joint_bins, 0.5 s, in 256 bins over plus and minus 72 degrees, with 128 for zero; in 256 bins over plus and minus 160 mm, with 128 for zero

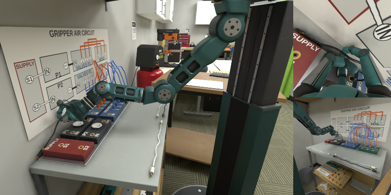R joints 19 35 63 36 -53 55, 738 -206 974, 73 -46 -50, -38 -89 26, 15, tips 0 29 105, 9 5 149, -8 4 149. Torso joints 726. Base. Camera 588 579 1350, -29 -89 -36, -95 31 0

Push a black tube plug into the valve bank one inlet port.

128 128 136 127 122 135 1 128 128 130 128 128 128 128 128 128 128 128 128 128
